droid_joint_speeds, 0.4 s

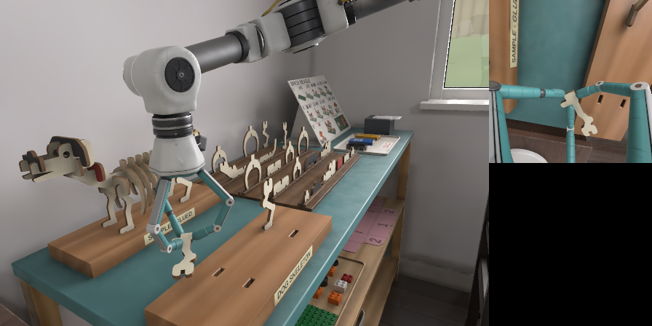R joints 73 18 -90 62 -102 77 92, 605 -23 41, 0 1 -100, -68 73 0, 23, tips 0 -18 167, 15 8 166, -16 9 167. Torso joints 455. Base. Camera 471 459 342, 6 -95 -29, -100 -4 -5

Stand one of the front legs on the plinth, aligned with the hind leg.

[0.02, 0.01, 0.01, 0.02, 0.01, 0.02, 0.01, 0.81, 0.000, -0.019, 0.001, 0.017, 0.013, 0.001, -0.015, 0.009, 0.001, 0.000, 0.000, 0.000, 0.000]
